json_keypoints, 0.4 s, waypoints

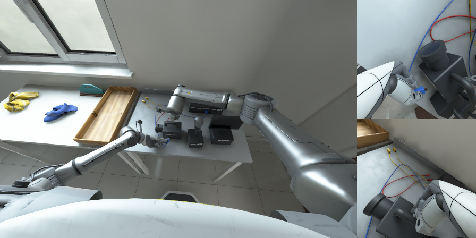R 585 86 101, -21 7 -97, 98 -1 -22, 0, tips 23 48 86, 20 46 132, 6 47 80, -11 44 71. L 466 119 53, 5 -99 -12, -15 -13 98, 0, tips 17 -41 134, 17 -62 135, 7 -49 67, -11 -46 60. Base. Head 5 52. Camera 127 7 741, 60 5 -79, 9 -100 0
{"right": {"points": [611.1, 76.8, 218.3, 575.7, 85.6, 103.6, 595.2, 85.4, 99.3], "thumb": [22.7, 48.5, 86.2], "index": [19.6, 46.1, 132.4], "middle": [6.3, 47.1, 80.4], "ring": [-11.1, 43.6, 71.3]}, "left": {"points": [460.6, 237.7, 67.9, 464.6, 117.5, 62.8, 467.6, 120.1, 43.2], "thumb": [17.0, -40.7, 133.6], "index": [17.3, -62.2, 134.8], "middle": [6.9, -49.1, 67.3], "ring": [-11.1, -46.2, 60.1]}, "base": [0.0, 0.0, 0.000], "head": [0.090, 0.916]}

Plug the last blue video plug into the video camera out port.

{"right": {"points": [605.2, 77.7, 202.9, 569.7, 84.8, 88.1, 589.2, 84.6, 83.8], "thumb": [21.7, 45.5, 88.2], "index": [14.5, 75.9, 138.6], "middle": [6.3, 47.1, 80.3], "ring": [-11.1, 42.8, 71.3]}, "left": {"points": [454.9, 231.3, 64.9, 467.5, 111.6, 60.9, 469.6, 114.2, 41.2], "thumb": [19.0, -69.7, 120.6], "index": [23.2, -32.3, 119.8], "middle": [6.8, -49.1, 67.2], "ring": [-11.0, -46.0, 59.8]}, "base": [0.1, 0.0, 0.000]}
